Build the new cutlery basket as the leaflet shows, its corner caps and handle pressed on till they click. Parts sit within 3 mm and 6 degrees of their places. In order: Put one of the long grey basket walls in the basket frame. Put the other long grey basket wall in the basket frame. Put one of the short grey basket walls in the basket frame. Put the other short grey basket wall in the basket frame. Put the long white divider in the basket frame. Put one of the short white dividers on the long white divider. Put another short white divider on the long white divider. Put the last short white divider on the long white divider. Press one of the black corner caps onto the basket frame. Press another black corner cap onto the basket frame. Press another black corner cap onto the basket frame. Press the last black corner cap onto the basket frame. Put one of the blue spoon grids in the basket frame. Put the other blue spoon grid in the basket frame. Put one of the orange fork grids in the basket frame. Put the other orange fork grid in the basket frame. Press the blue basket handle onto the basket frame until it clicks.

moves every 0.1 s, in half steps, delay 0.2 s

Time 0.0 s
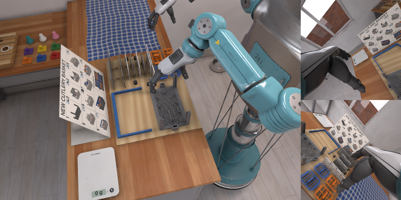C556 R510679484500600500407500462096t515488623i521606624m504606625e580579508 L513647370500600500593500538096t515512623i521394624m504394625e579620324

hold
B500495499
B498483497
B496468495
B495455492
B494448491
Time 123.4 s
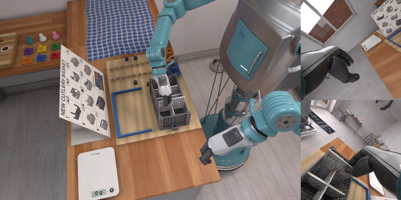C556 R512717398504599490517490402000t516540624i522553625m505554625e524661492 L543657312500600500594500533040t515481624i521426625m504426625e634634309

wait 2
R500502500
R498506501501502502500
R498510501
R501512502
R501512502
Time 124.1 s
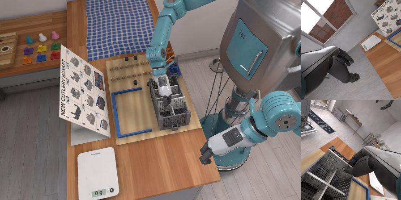C556 R511718398503599491516490402000t516540624i522553625m505554625e524661492 L543657312500600500594500533040t515481624i521426625m504426625e634634309

R500512500
R500512500
R500512500
R500510500
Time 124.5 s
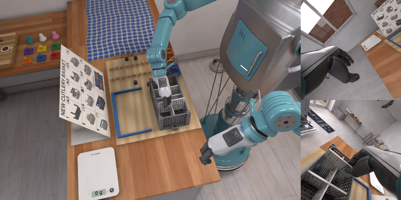C556 R511721398504599491516490402000t516540624i522553625m505554625e525662492 L543657312500600500594500533040t515481624i521426625m504426625e634634309

R499510498
R499510498
R500510500
R500512500
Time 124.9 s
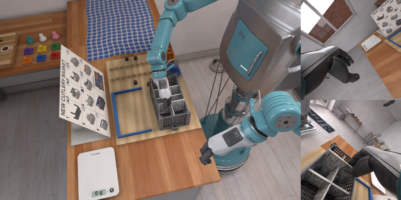C556 R511723398503599491516490402000t516540624i522553625m505554625e526664491 L543657312500600500594500533040t515481624i521426625m504426625e634634309

R500512500
R500510500
R500510500
R500508500
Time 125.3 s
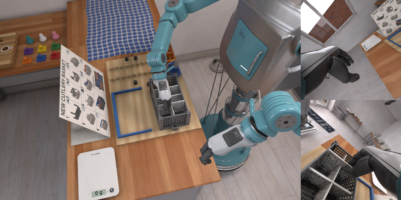C556 R511725398504599491516490402000t516540624i522553625m505554625e526665491 L543657312500600500594500533040t515481624i521426625m504426625e634634309

hold
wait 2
R500502500
R499508498501498502500t505520492m499494498
R499510498
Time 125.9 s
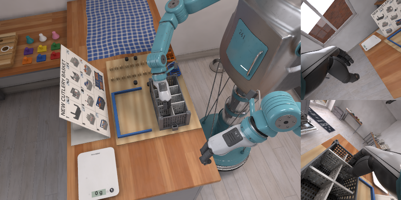C556 R511727398503599491516490402000t516540624i522553625m505554625e526666491 L543657312500600500594500533040t515481624i521426625m504426625e634634309

R502512499
R500510500
R500510500
R500510500
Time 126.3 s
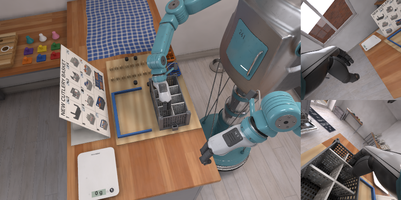C556 R511729398503600491517491402000t516540624i522553625m503554625e527667490 L543657311500600500594500533040t515481624i521426625m504426625e634634309

R500512500
R500510500
R500500500
hold
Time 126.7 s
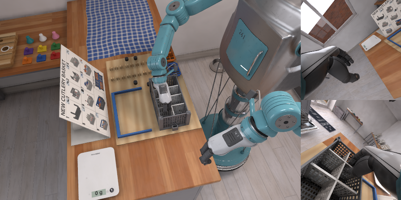C556 R511731397503600491517490402000t516540624i522553625m503554625e528668489 L543657312500600500594500533040t515481624i521426625m504426625e634634309

hold
hold
hold
hold
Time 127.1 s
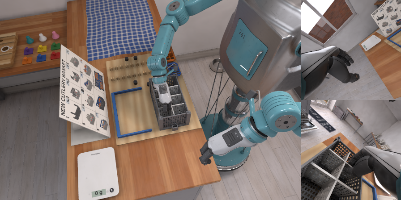C556 R511731397503600491517490402000t516539624i521553626m504554625e528668489 L543657312500600500594500533040t515481624i521426625m504426625e634634309

Rt503517494i498487495m501495498
Rt501507498i499495498m500498499
R499500502t500499500i501500500m500501500
Ri501501500
Rt501499500i500502500m500502500
Rt501498500i500502500m500502500
Rt500496500i500505500m500505500
Rt500493500i500508500m500507500
